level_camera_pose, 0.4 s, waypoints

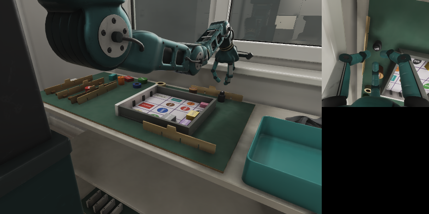R 294 289 894, 6 99 11, -79 12 -61, 28, tips 0 -22 152, 19 11 152, -19 11 152. Base. Camera 407, 0 43 90, 100 -1 0
R573572474506599511421512439028t500500500i500500500m500500500 B500500500

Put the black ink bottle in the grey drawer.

R574587474510599509422513439030t500499500
